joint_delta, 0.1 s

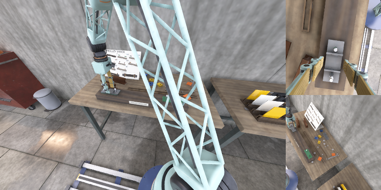R joints -18 32 99 0 49 -41, 758 229 108, 0 -1 -100, -86 51 0, 69. Torso joints 10. Base. Head -20 42. Camera 59 182 597, 70 -25 -66, -34 -94 0

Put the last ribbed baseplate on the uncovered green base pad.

R511483479500539488500 B500500500
